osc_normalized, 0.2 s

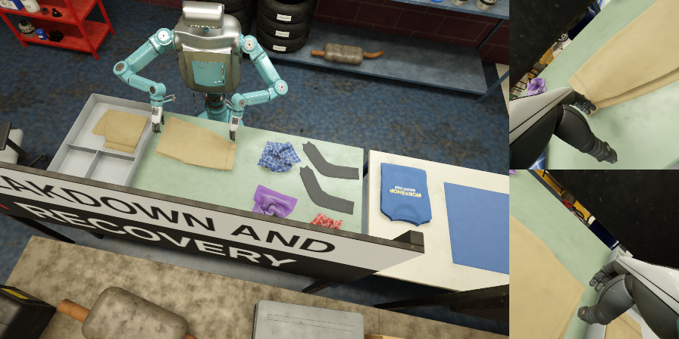R 509 -243 143, 0 0 -100, 98 -20 0, 43, tips 15 18 125, 21 76 126, 4 76 125. L 448 174 54, -18 2 -98, -97 13 19, 81, tips 15 0 126, 21 -95 126, 4 -97 126. Base. Camera 1509 266 1585, -46 3 -89, -4 100 5

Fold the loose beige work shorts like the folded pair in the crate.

[0.000, 0.000, 0.000, 0.000, 0.000, 0.000, 0.09, 0.000, 0.000, 0.000, 0.000, 0.000, 0.000, 0.000, 0.000, 0.000, 0.062, -0.020, 0.168, -0.020, -0.072, -0.136, -0.47, 0.000, -0.023, -0.011, 0.001, 0.037, -0.004, 0.002, 0.049, 0.000, 0.000, 0.000, 0.000]
